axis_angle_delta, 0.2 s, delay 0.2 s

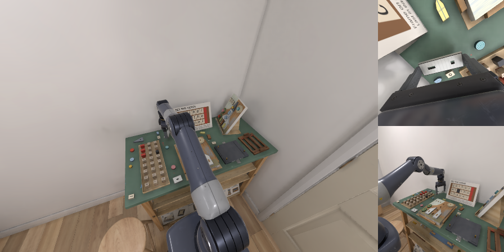R 720 38 56, 0 0 -100, -95 31 -1, 104. Base. Camera 22 124 702, 71 -27 -65, -35 -94 0

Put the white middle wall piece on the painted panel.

position: -1.9 -0.9 1.2; rotation: 0.00 0.03 1.00 15.4; gripper: 9.4
base: 0.0 0.0 0.0
